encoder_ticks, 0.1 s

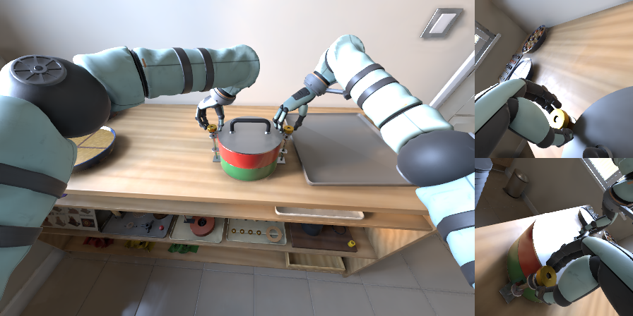R joints 101 35 -45 38 148 -123 -30, 646 -115 139, 0 1 -100, -22 98 2, 32, tips 13 17 104, 20 61 105, 5 62 105. L joints 125 32 -100 61 134 -128 164, 645 115 138, 0 0 -100, -33 -94 0, 32, tips 13 -17 105, 20 -62 105, 5 -62 105. Torso joints 150. Base. Head 4 29. Camera 219 5 414, 72 6 -69, 7 -100 -2
3196,2449,1537,2482,3736,652,1703,32,13,17,104,20,61,105,5,62,105,3470,2416,913,2745,3571,595,3918,32,13,-17,105,20,-62,105,5,-62,105,150,0,0,2048,2092,2376

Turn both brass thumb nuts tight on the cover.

3206,2440,1531,2462,3741,630,1699,32,13,17,104,20,62,105,5,62,105,3474,2410,906,2736,3587,587,3930,32,13,-16,105,20,-62,105,5,-62,105,150,0,0,2048,2093,2378
